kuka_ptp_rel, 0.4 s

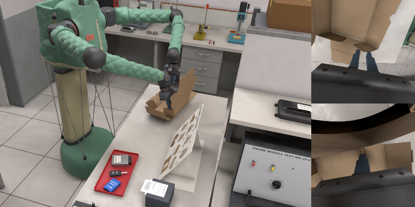R joints 98 27 -121 100 73 -57 79, 825 -50 90, 30 2 -95, 2 -100 -1, 0. L joints 90 48 -105 114 84 -77 -19, 698 192 131, 0 0 -100, -100 -7 0, 20. Torso joints 782. Base. Camera 1570 -1507 1180, -42 72 -55, 85 53 4

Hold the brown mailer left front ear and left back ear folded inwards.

R: PTP_REL {A1 -0.05, A2 0.03, A3 -0.03, A4 0.34, A5 -0.29, A6 -0.09, A7 0.41}
L: PTP_REL {A1 -1.18, A2 0.15, A3 -0.45, A4 -0.40, A5 -1.14, A6 1.04, A7 -4.11}
